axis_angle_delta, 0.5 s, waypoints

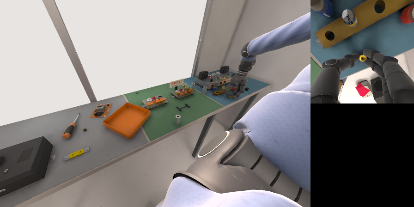R 263 -999 25, -1 -1 -100, -67 -74 1, 12, tips 0 -19 176, 15 11 178, -15 19 178. Base. Head -40 37. Camera 117 -66 487, 61 -51 -60, -65 -76 0

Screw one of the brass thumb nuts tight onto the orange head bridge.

position: 1.3 1.5 5.0; gripper: 0.9; thumb: 0.0 0.1 0.0; index: 0.0 -0.1 0.0; middle: 0.0 -0.2 0.0
base: 0.0 0.0 -0.1
head: 0.1 0.0
